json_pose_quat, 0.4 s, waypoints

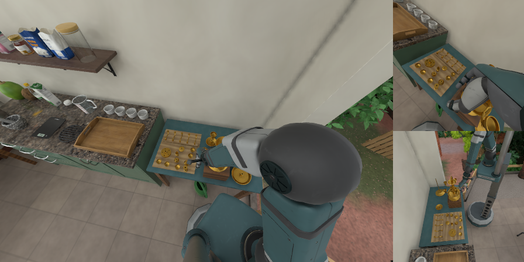R 197 385 413, -34 3 -94, 74 63 -24, 22, tips 15 20 124, 15 72 125, 6 43 75. Base. Head 40 56. Camera -6 218 1115, 43 36 -83, 64 -77 0
{"arm": {"position": [0.197, 0.385, 0.413], "rotation": [0.160, -0.428, -0.887, 0.061], "gripper": 0.022, "thumb": [0.015, 0.020, 0.124], "index": [0.015, 0.072, 0.125], "middle": [0.006, 0.043, 0.075]}, "base": [0.000, 0.000, 0.000], "head": [0.698, 0.979]}

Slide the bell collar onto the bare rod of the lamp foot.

{"arm": {"position": [0.165, 0.489, 0.351], "rotation": [0.198, -0.375, -0.902, -0.083], "thumb": [0.015, 0.021, 0.124], "middle": [0.006, 0.043, 0.074]}}
